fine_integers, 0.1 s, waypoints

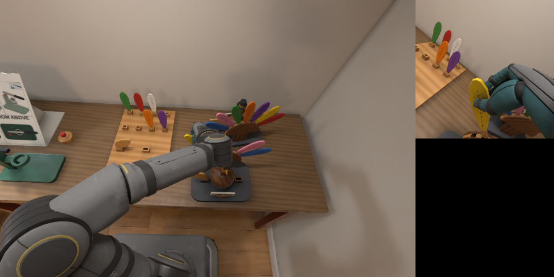R 445 -45 224, 13 22 -97, 99 7 14, 2, tips 13 32 104, 18 47 105, 2 45 106. Base. Camera 108 -62 770, 53 -5 -85, 1 -100 6
44471,-4489,22413,-20689,-22544,-3848,155,1276,3190,10382,1788,4663,10525,199,4547,10577,0,0,0

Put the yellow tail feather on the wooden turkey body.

44464,-4788,21987,-20738,-22435,-3833,0,1309,4048,10079,1762,4385,10480,371,4306,10431,-42,-101,-1
